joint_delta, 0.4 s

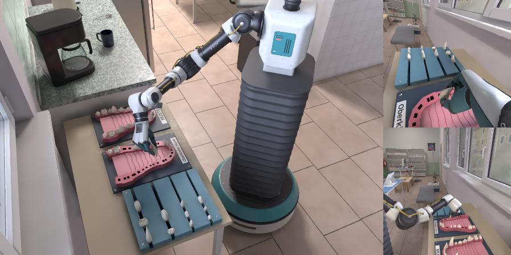R joints 18 44 77 72 -64 -7, 510 -434 62, 0 43 -90, 100 3 1, 5, tips 15 33 124, 15 61 125, 7 45 63, -10 42 56, -22 42 51. Torso joints 400. Base. Camera 1384 37 1145, -68 -23 -69, -32 95 0

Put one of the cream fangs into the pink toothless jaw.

R542553363668295154495t500508497i501493497m500500500r499501499l500500500 B500500500
